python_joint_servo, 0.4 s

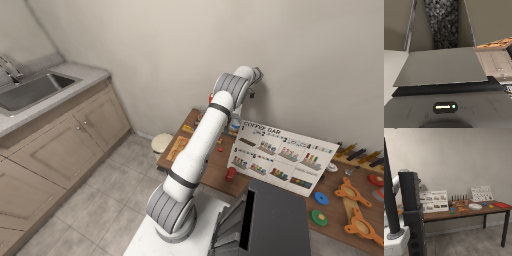R joints 100 52 58 34 81 66, 68 -678 236, 57 5 -82, -9 100 0, 51. Torso joints 476. Base. Head -66 47. Camera -44 77 757, 28 -62 -73, -91 -41 0
arm.servo_j([1.743, 0.909, 1.017, 0.598, 1.422, 1.155])
arm.gripper.move(0.051)
torso.move(0.476)
base.move(0.000, 0.000, 0.000)
head.move(-1.149, 0.820)

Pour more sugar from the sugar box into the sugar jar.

arm.servo_j([1.737, 0.901, 1.018, 0.584, 1.416, 1.167])
arm.gripper.move(0.046)
head.move(-1.148, 0.820)
